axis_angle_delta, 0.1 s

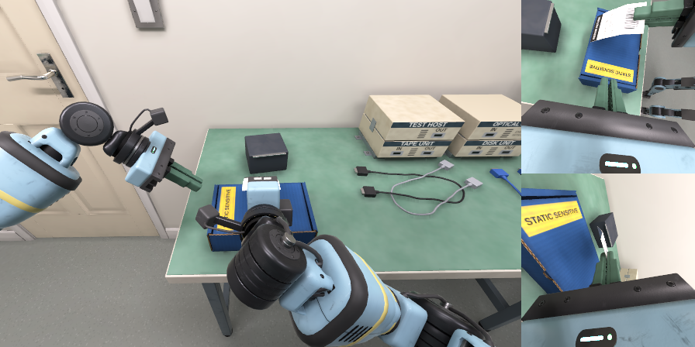R 527 -8 159, 94 0 -35, 35 1 94, 0. L 558 134 142, 4 -70 -71, -100 -3 -3, 4. Base. Head -1 42. Camera 207 -1 488, 74 -1 -67, -1 -100 0

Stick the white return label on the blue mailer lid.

right position: -0.1 -0.3 -1.6; gripper: 0.0
left position: 0.6 -2.3 -0.3; rotation: 0.88 0.45 0.16 0.2; gripper: 0.7
base: 0.0 0.0 0.0
